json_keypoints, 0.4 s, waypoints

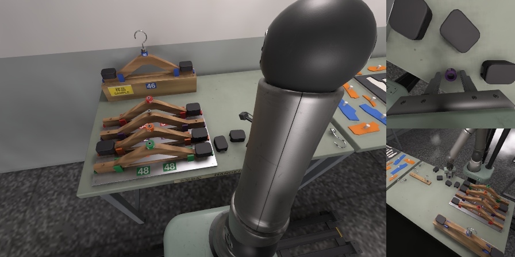R 323 -163 19, 0 0 -100, 64 -76 0, 46. Base. Camera 7 138 627, 61 -10 -79, -16 -99 0
{"arm": {"points": [323.0, -162.5, 138.8, 301.2, -137.1, 18.9, 344.0, -187.9, 18.7]}, "base": [0.0, 0.0, 0.000]}

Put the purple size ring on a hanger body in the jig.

{"arm": {"points": [323.1, -162.2, 135.8, 314.4, -152.3, 15.8, 331.4, -172.5, 15.8]}, "base": [0.0, -0.2, 0.000]}
